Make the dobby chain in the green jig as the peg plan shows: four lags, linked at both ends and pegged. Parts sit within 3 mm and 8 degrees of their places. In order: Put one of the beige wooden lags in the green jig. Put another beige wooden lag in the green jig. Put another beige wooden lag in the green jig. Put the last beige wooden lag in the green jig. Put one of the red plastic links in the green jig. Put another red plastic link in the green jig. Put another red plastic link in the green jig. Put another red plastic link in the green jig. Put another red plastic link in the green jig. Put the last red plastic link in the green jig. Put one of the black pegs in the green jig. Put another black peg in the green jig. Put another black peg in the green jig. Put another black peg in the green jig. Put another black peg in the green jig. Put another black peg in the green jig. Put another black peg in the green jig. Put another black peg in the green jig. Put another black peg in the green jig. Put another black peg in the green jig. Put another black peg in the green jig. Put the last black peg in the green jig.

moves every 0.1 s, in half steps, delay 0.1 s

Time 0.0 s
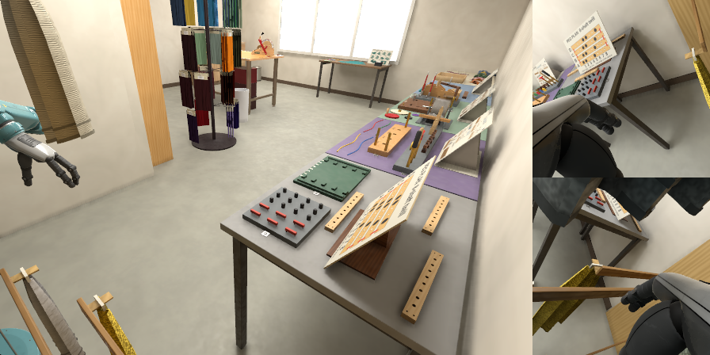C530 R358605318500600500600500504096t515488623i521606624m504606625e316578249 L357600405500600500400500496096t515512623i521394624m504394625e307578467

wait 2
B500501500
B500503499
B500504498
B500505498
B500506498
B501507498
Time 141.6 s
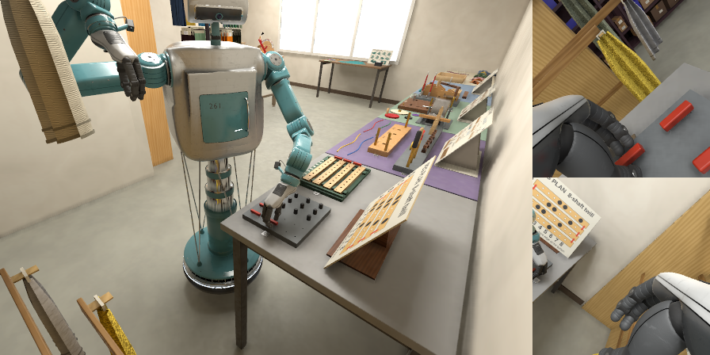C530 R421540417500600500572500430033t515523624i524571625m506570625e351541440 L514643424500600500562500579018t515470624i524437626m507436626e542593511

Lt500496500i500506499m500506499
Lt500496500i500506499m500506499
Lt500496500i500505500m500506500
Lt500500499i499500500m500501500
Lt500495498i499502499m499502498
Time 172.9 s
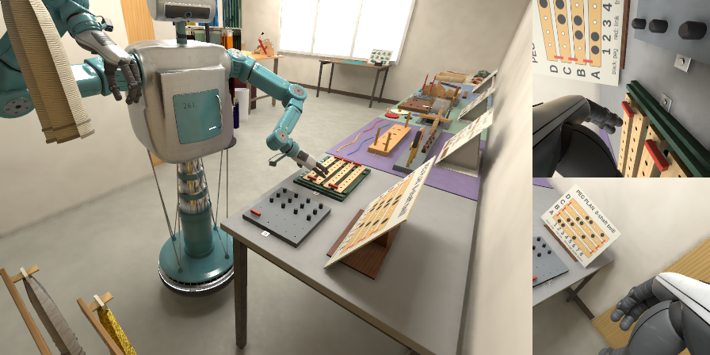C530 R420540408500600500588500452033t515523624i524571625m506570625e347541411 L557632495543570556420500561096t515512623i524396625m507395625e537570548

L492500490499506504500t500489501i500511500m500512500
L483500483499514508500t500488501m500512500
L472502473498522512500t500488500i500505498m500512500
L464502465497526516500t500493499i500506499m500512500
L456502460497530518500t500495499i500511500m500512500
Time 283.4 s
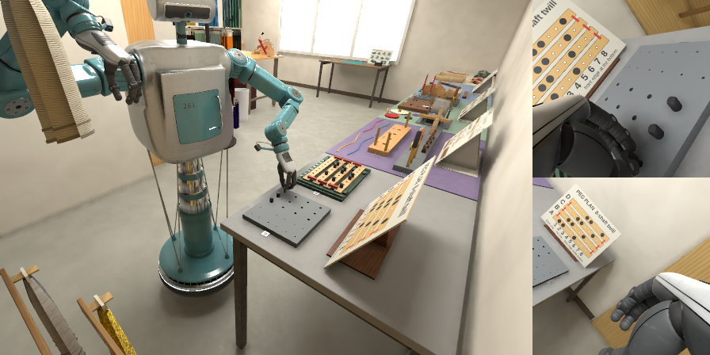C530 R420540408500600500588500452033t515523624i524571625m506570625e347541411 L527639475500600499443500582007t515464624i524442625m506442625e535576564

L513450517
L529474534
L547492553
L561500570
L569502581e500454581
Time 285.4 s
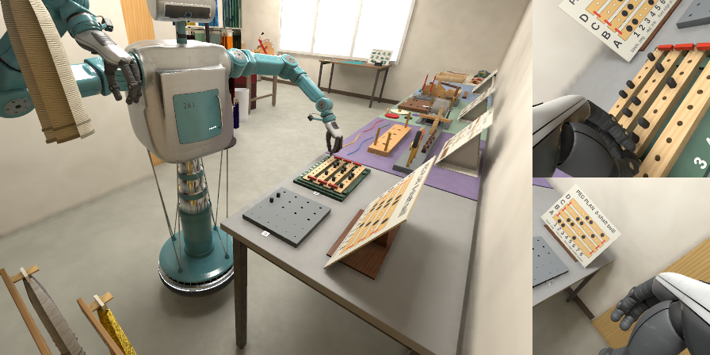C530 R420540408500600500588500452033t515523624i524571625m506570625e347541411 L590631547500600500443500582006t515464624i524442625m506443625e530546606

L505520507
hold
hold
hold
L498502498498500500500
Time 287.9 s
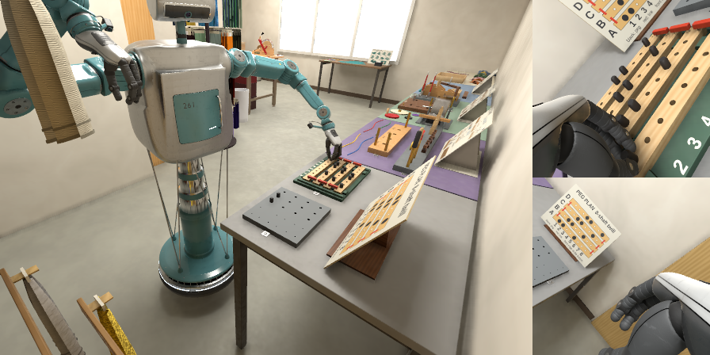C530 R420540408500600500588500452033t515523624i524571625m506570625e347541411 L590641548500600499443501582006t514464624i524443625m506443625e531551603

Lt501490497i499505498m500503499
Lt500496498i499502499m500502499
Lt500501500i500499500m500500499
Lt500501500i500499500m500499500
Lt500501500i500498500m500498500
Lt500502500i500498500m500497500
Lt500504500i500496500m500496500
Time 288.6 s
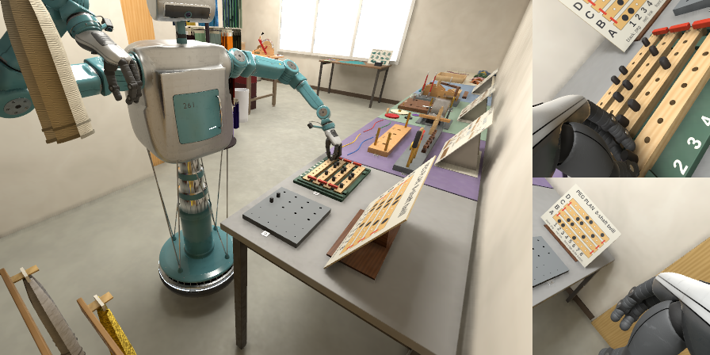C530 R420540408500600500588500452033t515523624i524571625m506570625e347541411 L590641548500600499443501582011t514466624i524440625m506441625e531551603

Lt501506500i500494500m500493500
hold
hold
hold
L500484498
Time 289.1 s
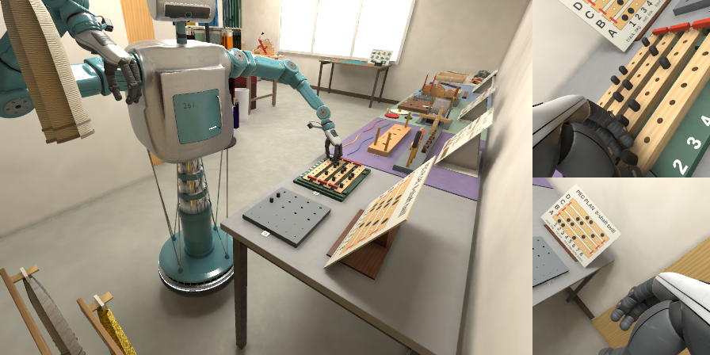C530 R420540408500600500588500452033t515523624i524571625m506570625e347541411 L590641548500600499443501582023t515472624i524434625m506434625e531551603

L498462498t500501500i500499500
L488460488
L478478474
L463494455
L448500438
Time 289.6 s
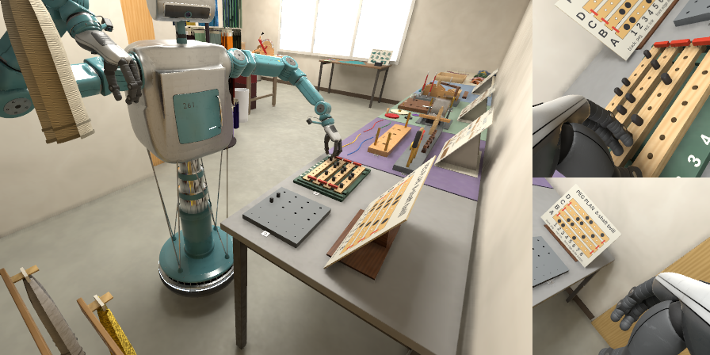C530 R420540408500600500588500452033t515523624i524571625m506570625e347541411 L587635544500600499443501582024t515473624i524433625m506434625e531547606

L436502426
L431502421
L434502417
L434502417
L434500417
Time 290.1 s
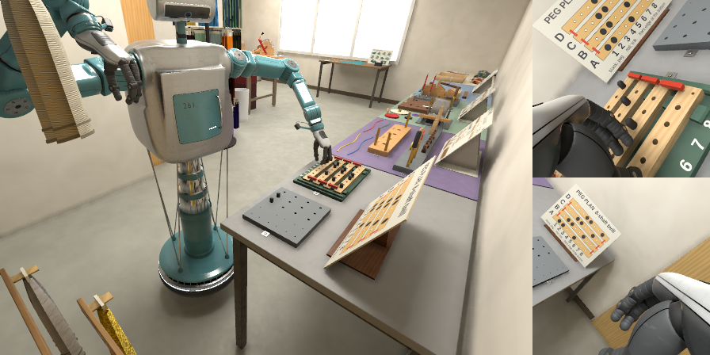C530 R420540408500600500588500452033t515523624i524571625m506570625e347541411 L568635522500600499443501582024t515473624i524433625m506434625e533551601

L431502419
L431502419
L431502419502500500500e515538448
L431502419
L432502417
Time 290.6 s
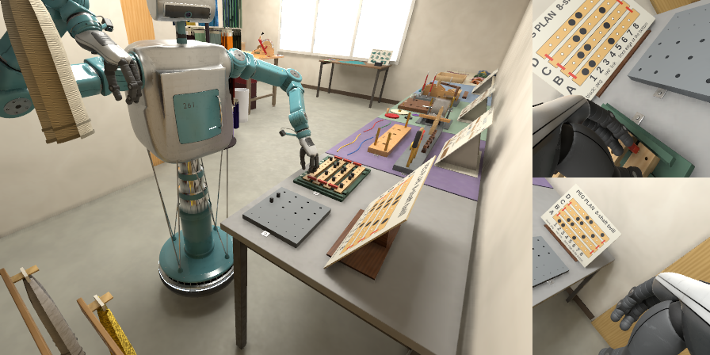C530 R420540408500600500588500452033t515523624i524571625m506570625e347541411 L551636502500600499443501582024t515473624i524433625m506434625e535560592

L431502419
L431502419
L429502418
L429502418e493540415
L436502424
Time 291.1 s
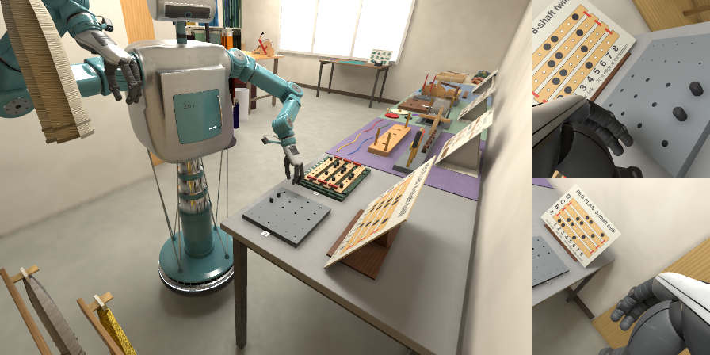C530 R420540408500600500588500452033t515523624i524571625m506570625e347541411 L533636480500600499443500582024t515473624i524433625m506434625e536573573

L443502431
L457502448
L471500466
L485500483
hold
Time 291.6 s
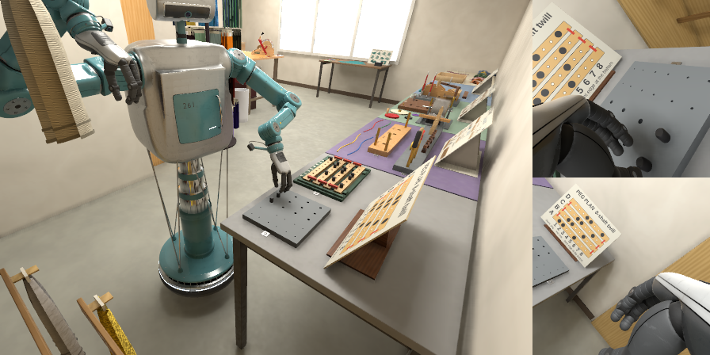C530 R420540408500600500588500452033t515523624i524571625m506570625e347541411 L521636466500600499443500582024t515473624i524433625m506434625e532580555

L500500500
hold
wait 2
L500514500
L500528502502502500500
L500534502
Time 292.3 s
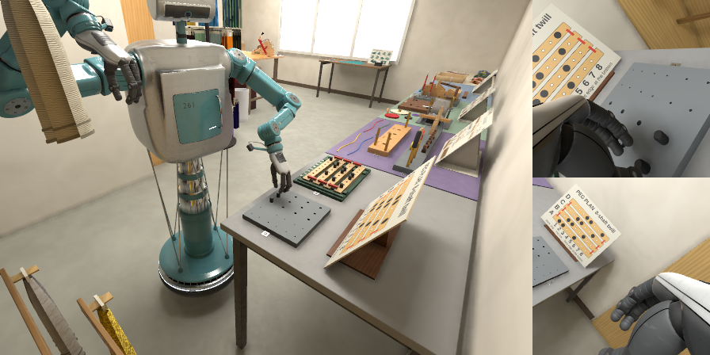C530 R420540408500600500588500452033t515523624i524571625m506570625e347541411 L520638466500600500443500582024t515473624i524433625m506434625e531581555

L502530500
L500518500
hold
hold
Lt500498500i500503500m500502500
Lt500496500i500505500m500504500
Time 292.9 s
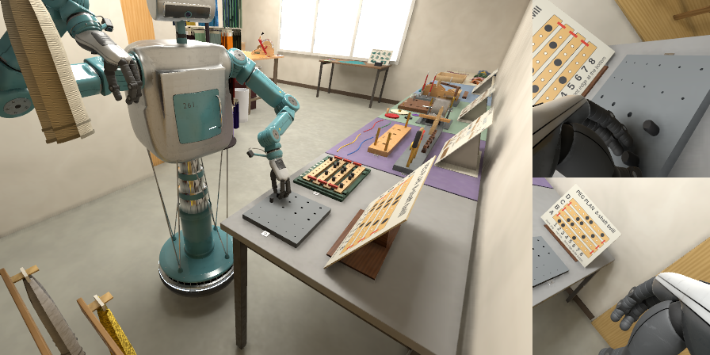C530 R420540408500600500588500452033t515523624i524571625m506570625e347541411 L521643466500600500444500583024t515473624i524433625m506434625e530583555

Lt500496500
Lt500496500i500505500m500504500
Lt500497500i500505500m501504500
Lt500497500i500505500m501504500
Lt500496500i500505500m500504500
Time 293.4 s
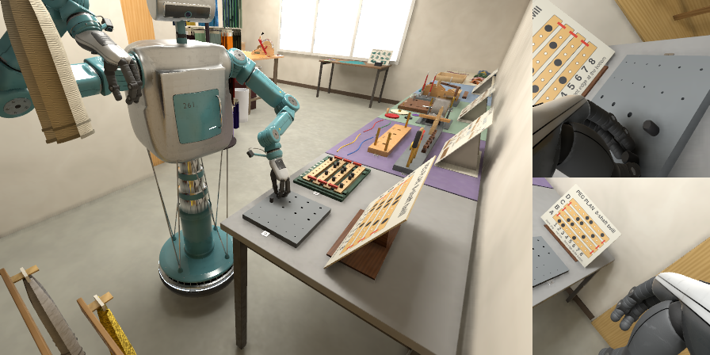C530 R420540408500600500588500452033t515523624i524571625m506570625e347541411 L521643466500600500444500583012t515467624i524441625m506440625e530583555

Lt500496500i500506500m500504500
Lt501500500i499501500m499500500
Lt501496498i499502498m500501499
Lt501490497i498504498m500503498
Lt501487496i499506498m500505498
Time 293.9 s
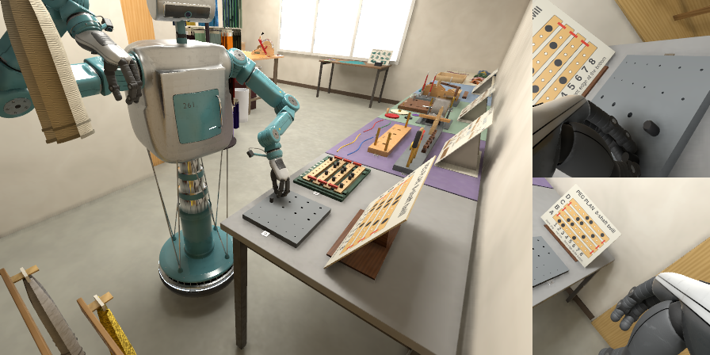C530 R420540408500600500588500452033t515523624i524571625m506570625e347541411 L521643466500600500444500583008t515466624i524443625m506442625e530583555

L500498502t501489497
L500478502
L500456500e516478499
L504442503
L510442510
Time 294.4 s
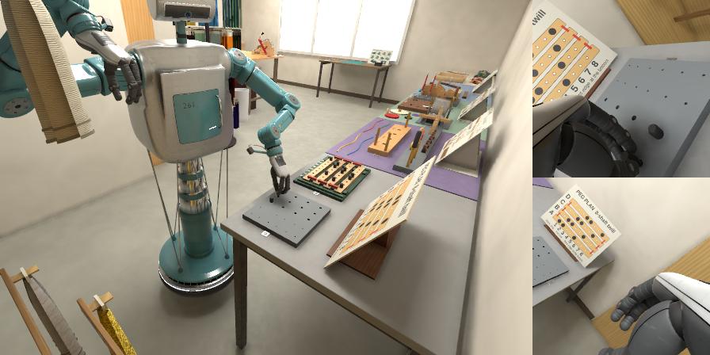C530 R420540408500600500588500452033t515523624i524571625m506570625e347541411 L521637466500600500443500582007t515465624i524444626m506442625e533579555

L526462527
L540486548
L557498567
L567502579
L572502586e508452591
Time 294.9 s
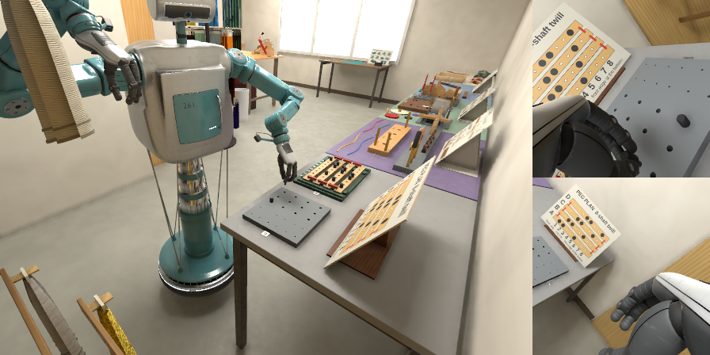C530 R420540408500600500588500452033t515523624i524571625m506570625e347541411 L531631478500600500443500583007t515465624i524444626m506442625e537572571

L574500586e505446586
L574500586
L574500586
L574500586
L574500586
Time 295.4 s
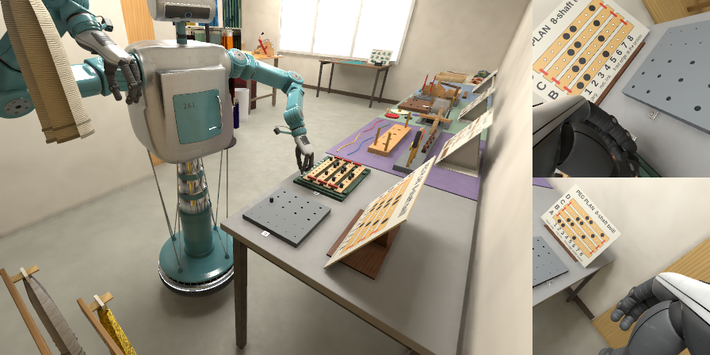C530 R420540408500600500588500452033t515523624i524571625m506570625e347541411 L548631499500600500444500583006t515465624i524444626m506442625e537561589

L576500587
L574500586
L574500586
L574500586
L572500584
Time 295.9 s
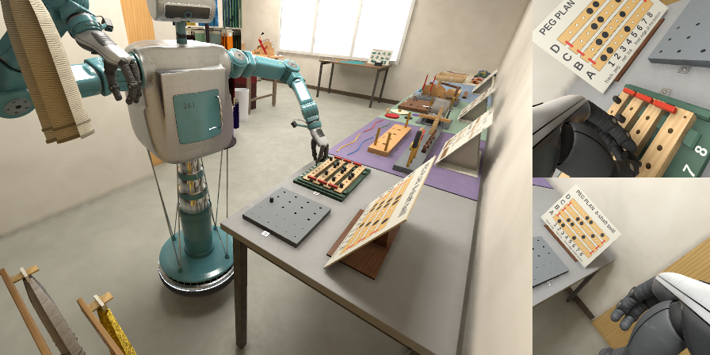C530 R420540408500600500588500452033t515523624i524571625m506570625e347541411 L570631524500600500444500583006t515465624i524444626m506442625e532548604

L569500579
L557500565
L540502548
L521512528
L508522512
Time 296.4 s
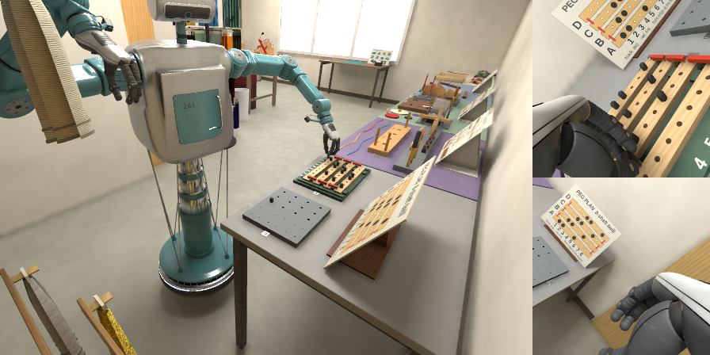C530 R420540408500600500588500452033t515523624i524571625m506570625e347541411 L585631540500600500443500582006t515465624i524444626m506442625e530546606

L502518502
hold
hold
hold
L500502500
L500504500498500500500
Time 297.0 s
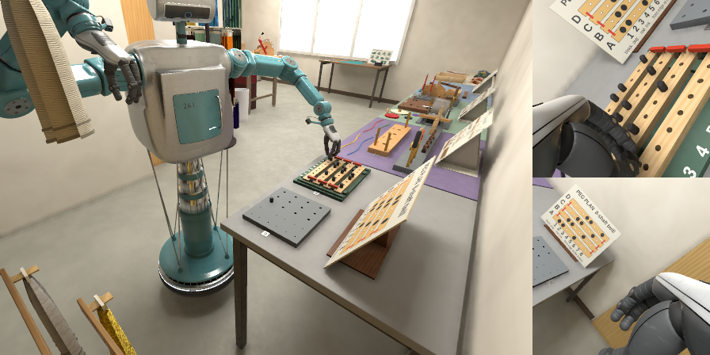C530 R420540408500600500588500452033t515523624i524571625m506570625e347541411 L586634542500600500443500582006t515465624i524444626m506442625e531548605

L500508500
L498510500
L498512500
L500512500
L500512500i498507498
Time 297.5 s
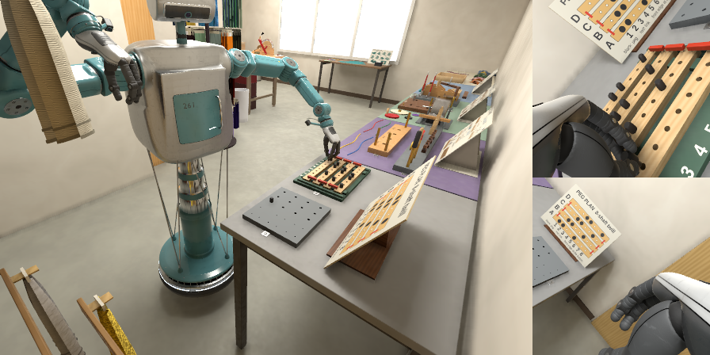C530 R420540408500600500588500452033t515523624i524571625m506570625e347541411 L586636542500600500443500582006t515465624i524444626m506442625e531549605

L500512500
L500512500
L500510500
L500510500
L500512502
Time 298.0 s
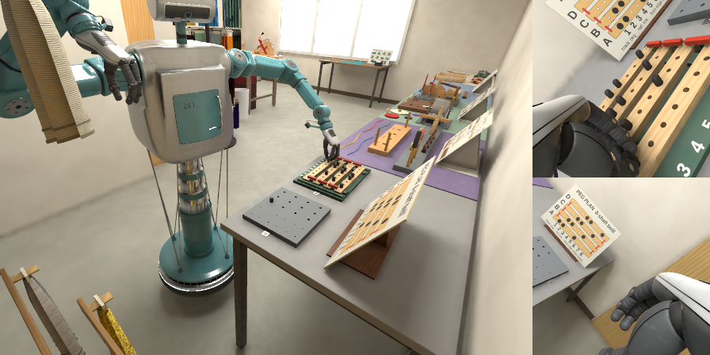C530 R420540408500600500588500452033t515523624i524571625m506570625e347541411 L586639542500600499443500582006t514465624i524444626m506442625e531550604

L500512502
L500510500
hold
L500504500
hold
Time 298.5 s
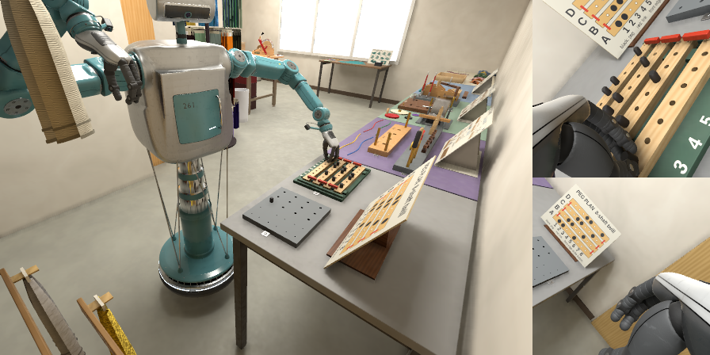C530 R420540408500600500588500452033t515523624i524571625m506570625e347541411 L586641542500600499443501582006t514465624i524444626m506443625e532551603

hold
L500500500
hold
hold
hold
L500500500
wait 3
Lt502492498i499505498
Lt501497499i500502499m500501499
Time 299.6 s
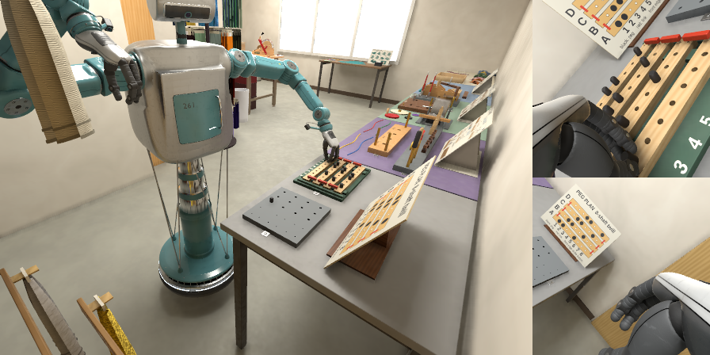C530 R420540408500600500588500452033t515523624i524571625m506570625e347541411 L586641542500600500443500582006t514465624i524444626m506443625e532551603

Lt500501500i500499500m500499500
Lt500501500i500499500
Lt500501500i499498500m500498500
Lt500502500i500497500m500497500
Lt500505500i500494500m500494500
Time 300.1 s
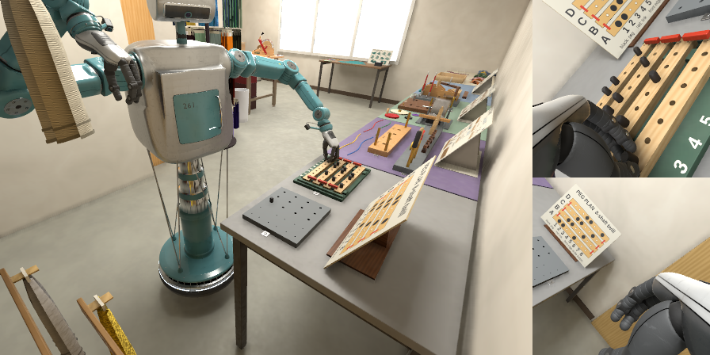C530 R420540408500600500588500452033t515523624i524571625m506570625e347541411 L586641542500600500443500582011t514468624i524442626m506440625e532551603

Lt501506500i500491500m500494500
Lt501503500i500493500
Li500497499
L500498500
L500480498
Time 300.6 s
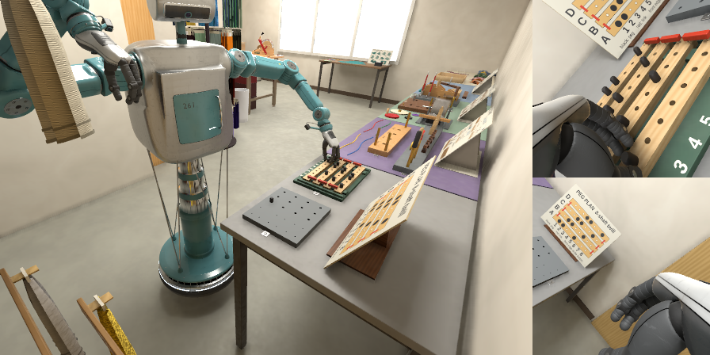C530 R420540408500600500588500452033t515523624i524571625m506570625e347541411 L586641542500600500443500582023t515472624i524434625m506434625e532551603

L497458495t500501500i500499500m500499500
L486462485
L475482471
L458498450
L441502431
